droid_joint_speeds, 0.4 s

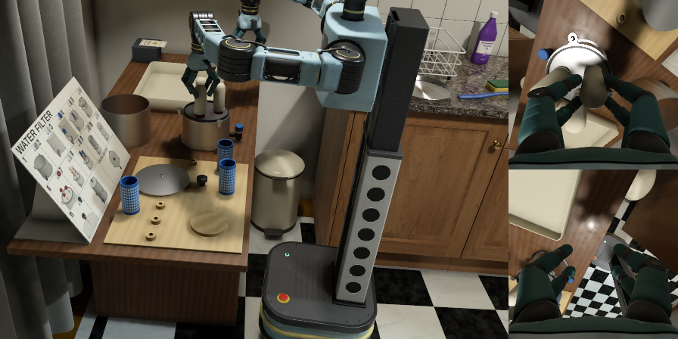R joints 88 78 -76 125 -83 99 19, 379 -297 1041, 0 1 -100, -87 -49 -1, 55, tips 18 -36 131, 19 36 131, -19 36 131, -19 -36 131. L joints 93 15 -91 82 -87 89 103, 488 6 998, 0 -1 -100, 81 58 0, 29, tips 19 22 131, 19 -23 131, -19 -23 131, -19 23 131. Torso joints 715. Base. Camera 193 1479 1681, 6 -84 -54, -99 -12 7

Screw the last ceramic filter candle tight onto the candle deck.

[0.00, 0.00, 0.00, 0.00, 0.00, 0.00, 0.00, 0.50, 0.000, 0.000, 0.000, 0.000, 0.000, 0.000, 0.000, 0.000, 0.000, 0.000, 0.000, 0.000, 0.00, 0.00, 0.00, 0.01, -0.01, 0.00, 0.09, 0.84, 0.000, -0.007, 0.000, 0.000, 0.007, 0.001, 0.000, 0.007, 0.001, 0.000, -0.010, 0.002, 0.000, 0.000, 0.000, 0.000]
